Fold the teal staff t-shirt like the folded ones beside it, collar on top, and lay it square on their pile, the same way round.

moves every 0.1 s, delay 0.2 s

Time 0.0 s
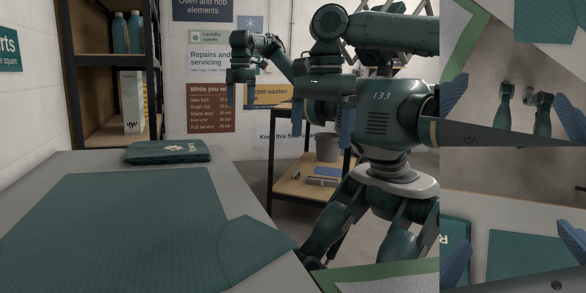C514 R516530506499600500552500415110e549475574 L549533397500600499448500585110e623491386

hold
B501502495
B505507483
B511514466
B516521450
B519525439
B521527433
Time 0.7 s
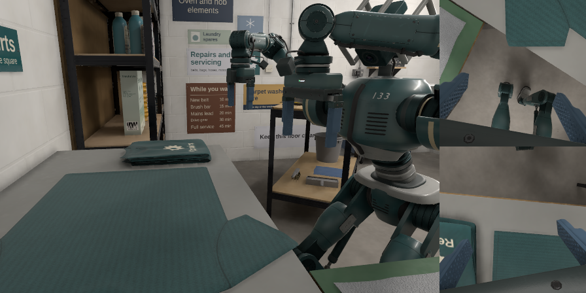C514 R516530510499600500544500410110e555475575 L539533399500600499456501590110e612491381

B521527432
B520526436
B517522445
B513517459
B508510475
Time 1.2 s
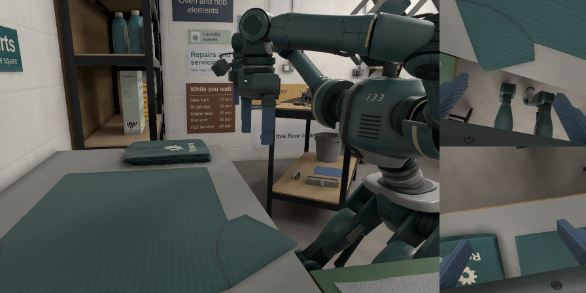C514 R519530520499600500523500403110e569475575 L517533406500600499476501597110e586491374

hold
hold
hold
hold
hold
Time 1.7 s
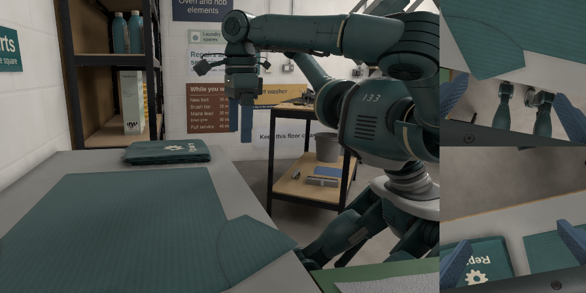C514 R519530523499600500517500402110e575475574 L511533410499600499482501598110e575491373

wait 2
R500499501500501500500
R499498503499502501500
R499496506498504501500
R498494509497505502500
R497491512497507503500
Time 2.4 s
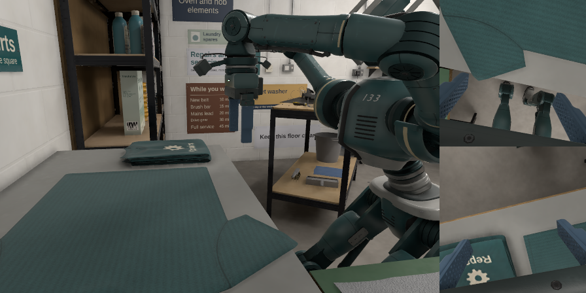C514 R519530523498600499515499401110e575475575 L511533410499600499482500598110e575491372

R497489515496509503500
R498489517494511503500e515504512
R498488520493512504500e518505514
R498487522492513504500
R498486523491515504500
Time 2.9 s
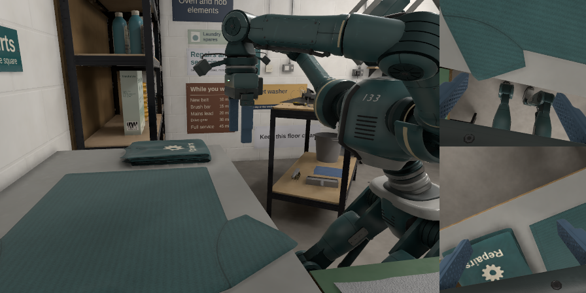C514 R518524532492599490497490401110e582478582 L511533410499600499482500598110e575491372

R499487525490515503500e518514518
R500487526489516503500e520516518
R500488526487516503500e519520519
R500490526485517503500e518524520
R500492526484517502500e516527519
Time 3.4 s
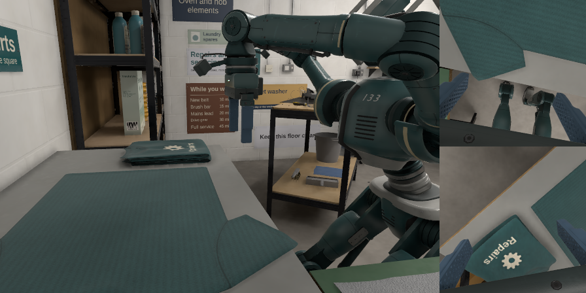C514 R517517544482595476473471408110e590484590 L511533410499600500482500598110e575491372

R500494524483515501500e513530518
R499496522482514500500e510533517
R498498518481514500500e506535515
R497500514480512499500e503538513
R495500509479510497500e496538510
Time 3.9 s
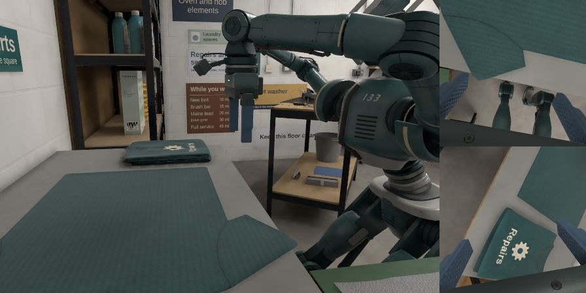C514 R517513557469583453451444433110e598500600 L511533410499600499482500598110e575491372

R492501503479508496500
R490501497479506495500e484536504
R488500491480504495500e480534502
R486498485481502494500e476533497
R485494478482500494500e469529494 Le500498500
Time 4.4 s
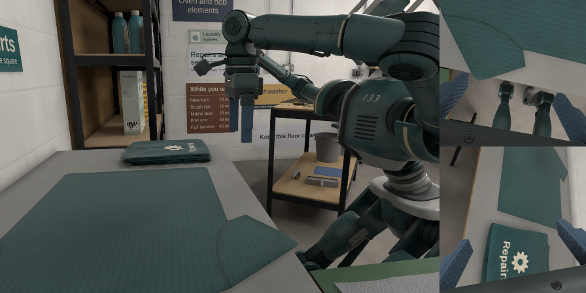C514 R513513560465562430438429468110e594520605 L511533410499600499482500598110e575491372

R485490472483497493500e465522491
R485487465485495493500e463517487
R485487459488494492500e459511483
R484493455493493489500e459504480
R483504453499492486500e459498477
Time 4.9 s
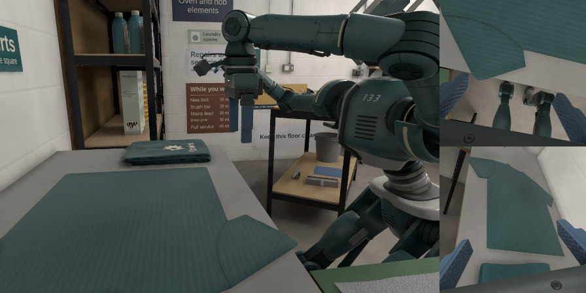C514 R505509545475542412429431487110e578534601 L511533410499600499482501598110e575491373

R482517455504493485500e465493478
R483525458508494486500e469490478
R485527461511495487500e472487478
R488526462513496487500e473485476 Le500500500
R490524466515498489500e477483476
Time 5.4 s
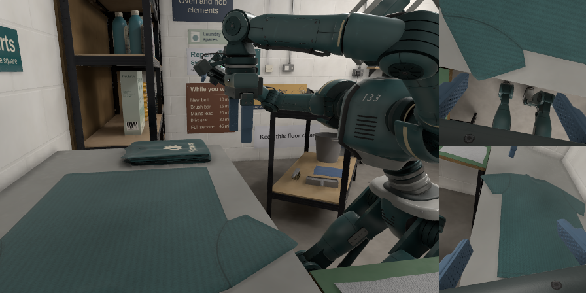C514 R496516521498549413416452475110e557532589 L511533410499600499482501598110e575491373

R492522470517499491500e479478476
R493521475518499492500e481477475
R494519479518500493500e486476477
R494516484519502495500e488476477
R494512489519503497500e491475478
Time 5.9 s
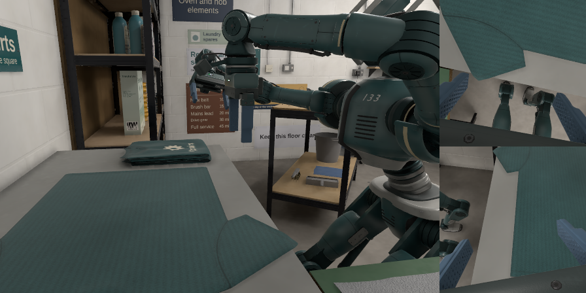C514 R492528505513572431410479461110e545522575 L511533410499600499482500598110e575491373

R494509493519504498500e493474478
R494507498519505499500e496475480
R494504501518505500500e498476481
R493501504516505501500e499477482
R492499506516506502500e501478483
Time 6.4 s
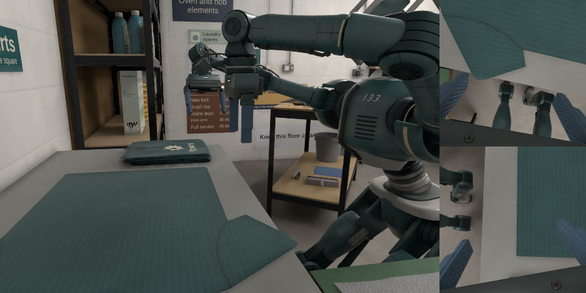C514 R488534501513590459407497463110e540509563 L511533410499600499482501598110e575491373

R493497507515506503500e502480485
R494494508513506503500e503482486
R494493509512506503500e503484487
R495493509510505503500e503486489
R496493508509504503500e503487491
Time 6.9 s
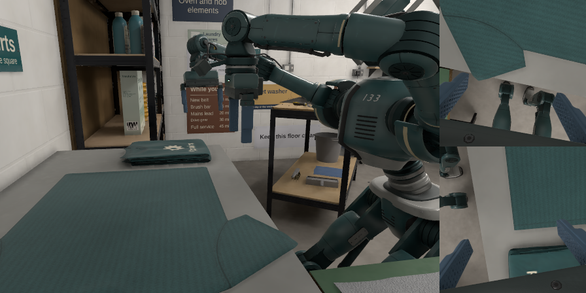C514 R485532504506598484404502474110e541497554 L511533409499600499482500598110e575491373

R497494507508504502500e503489492
R497494506506504502500e503491493
R497495505505503502500e502494495
R498496503503502501500e502496497
hold
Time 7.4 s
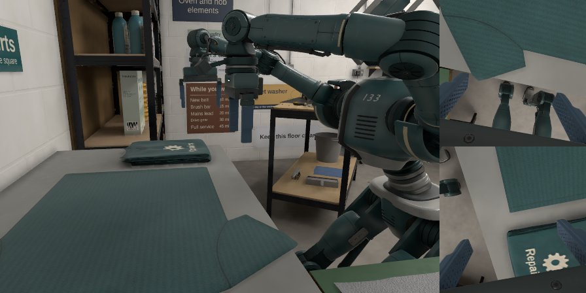C514 R483529508501600498402500482110e543491549 L511533410499600499482500598110e575491373

R500500501
hold
hold
R500504500500500501460 L501504498500496500460
R499509500500500501460 L503508497500493500460
R499512500500500500460 L504510496500490500460
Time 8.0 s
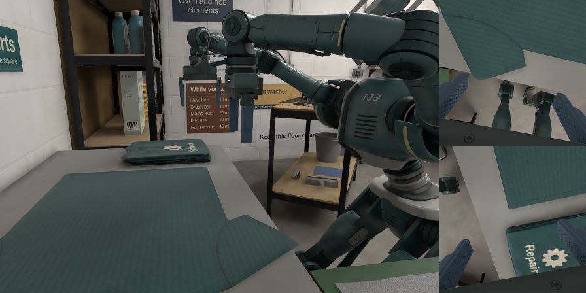C514 R482528509500600500401500483110e543490548 L511533410499600499482500598109e575491372

R499513500500500500460 L503511495500489500460
R499514500500500500460 L504513494500488500465
R499515500500500500468 L504514494500487500500
R499516500 L505515494500485500500
R499517501 L505516493500484500500
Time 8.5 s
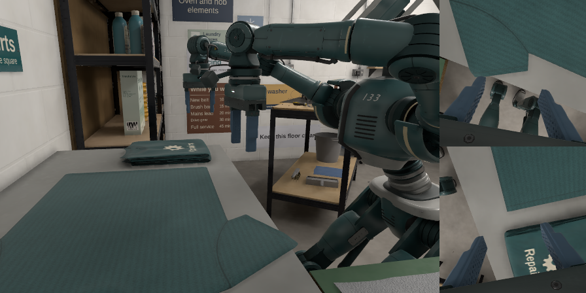C514 R482535509500600500401500483066e542492551 L513539407499600499463500593064e577492369

R499519501 L506516492500484500500
R498520500 L506517492500483500500
R498520500 L506518493500483500500
R499521500 L506519492500482499500
R499521501 L506519492500481500500e506503493
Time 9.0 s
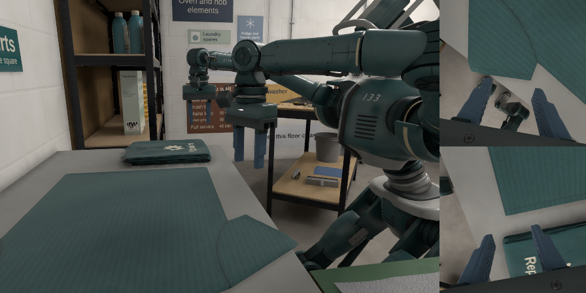C514 R481545509500600500401500483048e541496553 L516548403499600499436500577052e580495365

R498521500 L506519492500481500500e507502493
R498522500 L507519491500481500500e506504493
R499522500 L507519491500481500500e506505493
R499521501e498505501 L506519492500481500500e506505493
R498520501 L506518492500482500500e505505493
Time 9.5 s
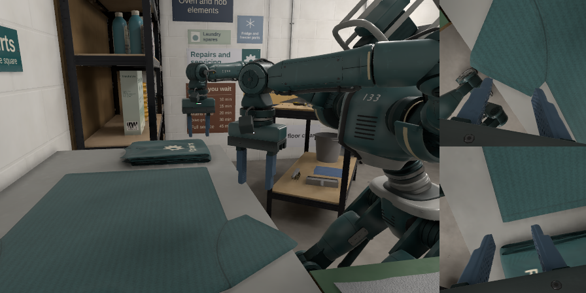C514 R480556509500600500401500483048e539501554 L519559398500600499414500551052e583497361

R498521500 L506519492501482500500e505505493
R499521500 L506518492500483500500
R499518500 L506516492500484500500
R499518500 L506516493500484500500e504510493
R499517500 L505515494500485500500e503514492
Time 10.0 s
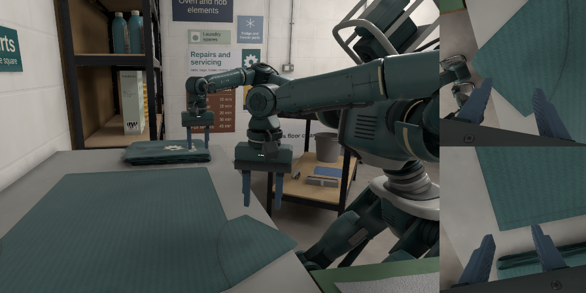C514 R479567509500600500401500483048e538504554 L522568394500600500402500519052e586500357

R499516500 L504515493500486500500
R499514501 L504513494500487500500
R499513501 L504512495500489500500
R499512500 L504510496500490500500
R499510500 L503509496500492500500e502507496
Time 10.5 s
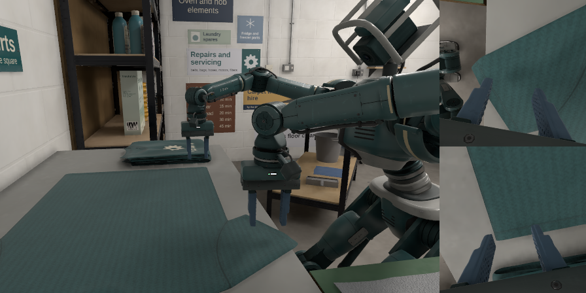C514 R479577509500600500401500483048e537509554 L525577391500600500400500491052e588505353

L502505498500495500500e501506497
hold
R500500500 L500500500
hold
R500501500
R500503500 L500502500
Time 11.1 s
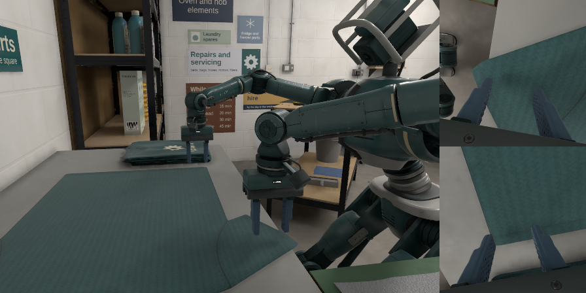C514 R478579509500600500401500483048e536510554 L526579390500600500401500483052e589507352

R500505500 L500505500
R500507500 L500507500
R500508500 L500508500
R499509500 L500509500
R499509499 L500510500
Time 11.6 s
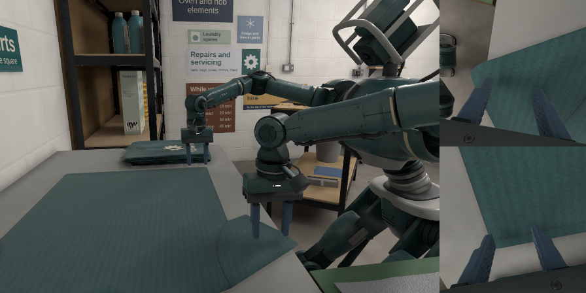C514 R478582510500600500401500483048e536511554 L526582389500600500401500483052e589508352

R499510499 L500510500
R500509500 L500509500
R500507500 L500507500
R500506500 L500505500
L500505500
